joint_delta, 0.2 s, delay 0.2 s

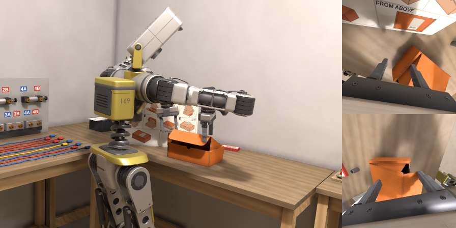R joints 82 54 -86 129 78 -87 137, 360 -169 143, 13 4 -99, -87 -48 -14, 97. L joints 109 37 -120 128 -95 56 -50, 344 90 122, 10 -17 -98, 64 -74 19, 60. Torso joints 467. Base. Camera -927 -1347 538, 65 74 -17, 75 -65 7

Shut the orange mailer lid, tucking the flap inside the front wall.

R506469488594457490641513 L444461482462444473508500 B500500500
